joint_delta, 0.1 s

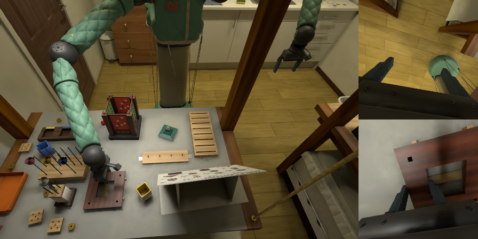R joints 70 43 -94 64 -96 67 -64, 914 -440 27, 1 0 -100, 100 -5 1, 46. L joints 17 108 -39 126 92 -62 27, 479 598 284, 0 0 -100, 0 -100 0, 110. Torso joints 830. Base. Camera 1317 -161 937, -62 10 -78, 12 99 3

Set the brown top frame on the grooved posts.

R503503501505500503502483 B500500500
